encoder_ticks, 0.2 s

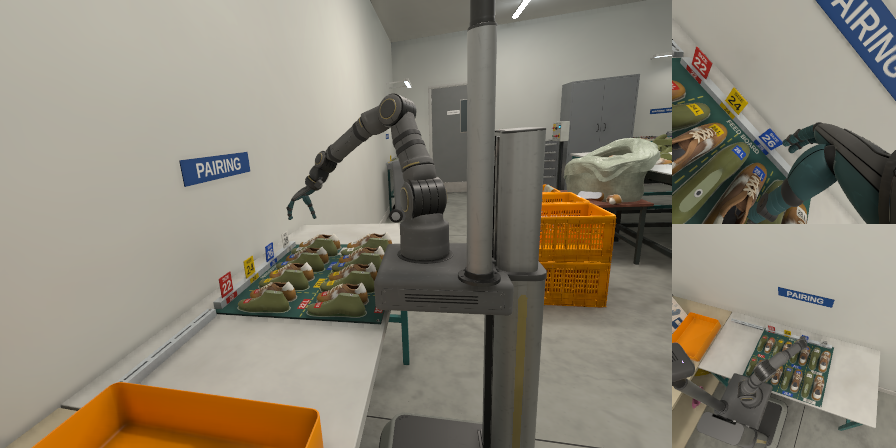R joints 68 23 39 104 13 27 -46, 493 -211 197, 0 0 -100, 100 1 0, 80, tips 13 -7 104, 18 86 105, 4 86 106. Torso joints 586. Base. Camera 40 928 464, 27 -93 -24, -96 -25 -9
2819,2314,2494,3228,2196,2359,1530,80,13,-7,104,18,86,105,4,86,106,586,0,0,2048

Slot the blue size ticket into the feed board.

2829,2308,2499,3236,2202,2362,1523,80,13,-7,104,18,86,105,4,86,105,586,0,0,2048
